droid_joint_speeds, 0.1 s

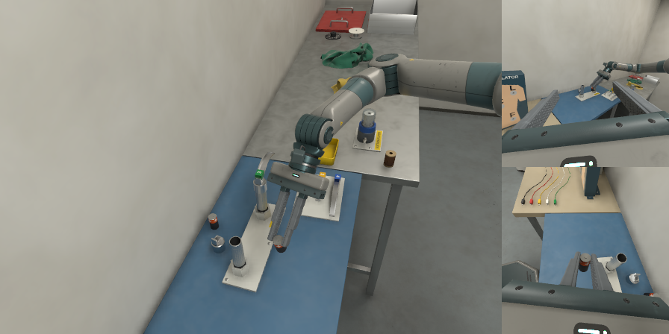R joints 62 55 -72 115 -100 50 -9, 603 -147 172, 30 61 -73, 90 -44 0, 24. L joints -9 34 51 130 -60 80 -19, 395 353 368, 53 -84 -7, -80 -53 29, 128. Torso joints 760. Base. Camera 553 353 835, 14 -74 -66, -99 -11 -9

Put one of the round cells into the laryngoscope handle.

[-0.54, 0.07, 0.44, 0.42, -1.64, -0.21, 1.76, 1.00, 0.00, 0.00, 0.00, 0.00, 0.00, 0.00, 0.00, 0.00, 0.000, 0.000, 0.000, 0.00]
